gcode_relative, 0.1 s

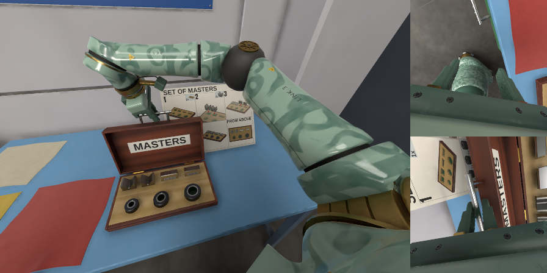R 630 -176 1020, 23 -39 -89, -84 39 -38, 14. L 405 290 909, 1 -1 -100, 51 -86 1, 70. Base. Head -38 38. Camera 190 -53 1260, 62 -49 -62, -62 -79 0

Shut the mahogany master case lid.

T1 G91 G1 X-2.8 Y1.3 Z2.5 A-0.2 B0.2 C0.0 S14.0
